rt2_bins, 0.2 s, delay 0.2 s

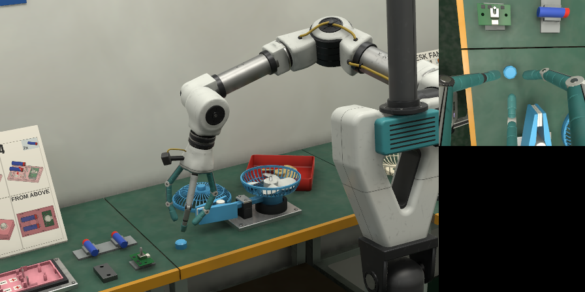R 419 305 868, 15 20 -97, 90 -44 5, 41, tips 0 -27 200, 23 14 199, -24 14 200. Camera -1064 832 1624, 87 -36 -34, -40 -91 -4

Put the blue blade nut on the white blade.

0 128 130 117 125 130 128 191 128 128 128 128 128 128 128 128 128
